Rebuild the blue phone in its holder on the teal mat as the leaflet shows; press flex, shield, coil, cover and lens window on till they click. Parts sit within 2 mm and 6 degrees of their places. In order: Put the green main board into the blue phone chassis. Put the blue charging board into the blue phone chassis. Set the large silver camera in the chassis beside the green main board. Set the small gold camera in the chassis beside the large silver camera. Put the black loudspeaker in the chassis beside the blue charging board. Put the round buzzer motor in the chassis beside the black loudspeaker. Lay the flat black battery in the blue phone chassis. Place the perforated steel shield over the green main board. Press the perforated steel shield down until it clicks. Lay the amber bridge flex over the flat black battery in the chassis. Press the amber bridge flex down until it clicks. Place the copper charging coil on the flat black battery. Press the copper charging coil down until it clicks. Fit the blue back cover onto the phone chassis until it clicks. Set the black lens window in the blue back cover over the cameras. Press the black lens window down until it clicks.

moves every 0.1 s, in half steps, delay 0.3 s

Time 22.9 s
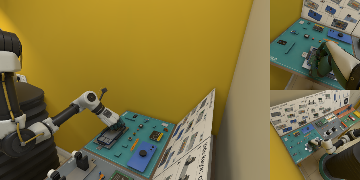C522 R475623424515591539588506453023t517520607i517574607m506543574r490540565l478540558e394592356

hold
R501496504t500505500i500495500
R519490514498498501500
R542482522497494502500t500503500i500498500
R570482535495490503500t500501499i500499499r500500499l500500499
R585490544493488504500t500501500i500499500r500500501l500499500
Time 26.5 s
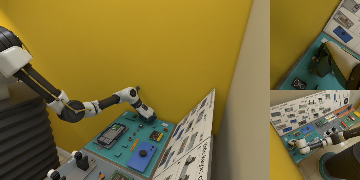C522 R520630448503596528595506470015t517526607i517569608m506543574r490540566l478539559e430582393

Rt500499499i500498499
Rt500501498i501497498m500500497r500500497l501500498
R497494499
R497490499t500504499i500496499m500500497r500500497l501500497
R497484499m500500497r500500497
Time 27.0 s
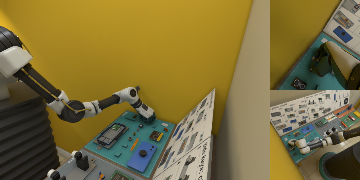C522 R520629448503596528595506470010t518528607i518564608m506543574r490540566l478539559e430582393

R497476499i501495498m500500497r500500497l500500498
R497476499t500504498m500500497r500500497l500500498
hold
Rm500500497r500501498l500501498
hold
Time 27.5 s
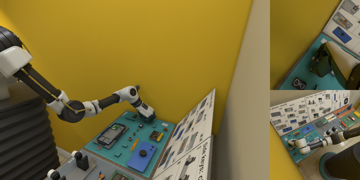C522 R520627448503596528595506470010t518529607i518564608m506543568r490540561l479539555e430582393

hold
R479484483504502499500m500501499r500501499l500501499
R456474467507504500500
R431472445511504498500
R417478435513504498500
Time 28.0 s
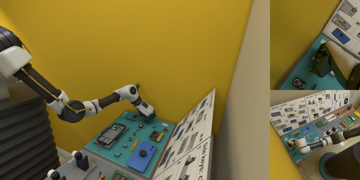C522 R519625448503596528595506469010t518529607i518564608m506544565r490541558l478541553e430582391

R407486427513504498500
R405488427513504498500
R405492427514504500500
R405496427514504500500
R406498429514504500500
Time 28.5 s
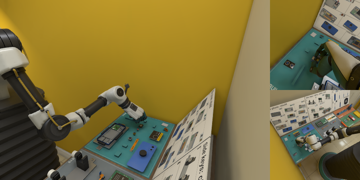C522 R501621432506593537594507466010t518529607i518564608m506544564r490541558l478541552e420587363

R406500429515504497500
R406502429515504497500
R407504430514504500500
R412508434514504500500
R419512441512504499500
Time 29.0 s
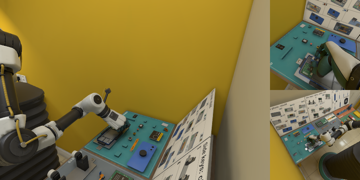C522 R478621415510587548593510464010t518529607i518564608m506544564r490541558l478541552e408578331

R438516455509502499500
R458514470506502498500
R478510486
R491504497
hold
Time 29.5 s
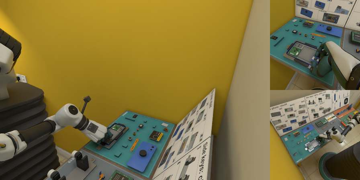C522 R461623401512582556592512462010t518529607i518564608m506544564r490541558l478541552e396565315

hold
hold
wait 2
R502500506
hold
hold
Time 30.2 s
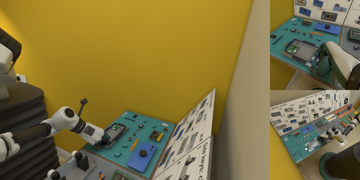C522 R460624400512582556592512462010t518529607i518564608m506544564r490541558l478541552e395565314

hold
R499500503
R499502503500498500500
R499502503
R499502503
hold
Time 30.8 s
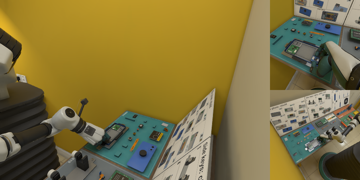C522 R460625401512582556592512462010t518529607i518564608m506544564r490541558l478541552e394566315

hold
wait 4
Rt500502499i500497499
Rt501500500i500499500
Rt500498500i500502500
Rt500496501i500503500
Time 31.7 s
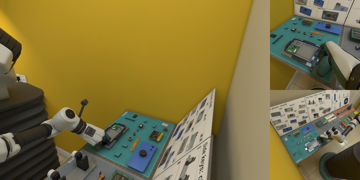C522 R460625401512582556592513463010t518529607i518564608m506544564r490541558l478541552e395566315

Rt499498500i499504500m500500502r500500501l500500501
Rm500499505r500500502l500500503
R499496503i500501499m500500506r500499506l500500503
R499492503m500500506l501498505
R497486499m500500505r500499504l501498503
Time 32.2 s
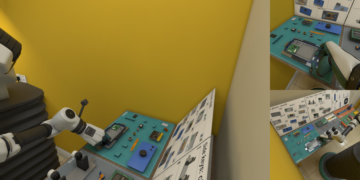C522 R460625401512582556592513463014t517526607i517567608m506544565r490541558l478541553e395566315

R493482493l501499503
R492484491r500500502l500500502
hold
R498496501
hold
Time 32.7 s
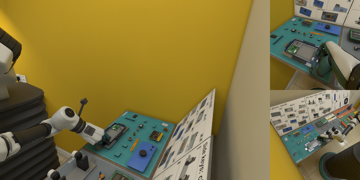C522 R460623400512582556592513463014t517527607i518568607m506544574r491540565l479539558e398561312

hold
R518488505493502500500t500504500i500496501
R541480506484502501500t500503499i500498500l500500499
R569478509475504502500t500503500i500497500l501500500
R584486510469504504500t500501499i500498499
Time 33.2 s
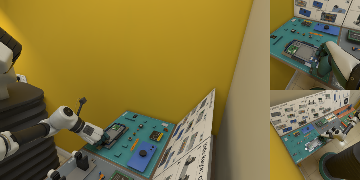C522 R460622399512583555592512462013t517527607i518567608m506544574r490540566l479539560e399560311

R594494511466506504500t500501500i500499500l500500501
R596500510465506505500t500500499i500498499l500500499
R590504509467508505500t500499500i500500501l499500500
R582510510470508506500t500500501i500500501
R563516508476506504500l500500501
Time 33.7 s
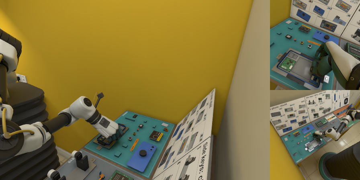C522 R481620400511594533590505457008t517530606i518564607m506544574r491540566l479539559e419564321

R543520507482504502500i500500499
R521514503
hold
R498498501499500498500
hold
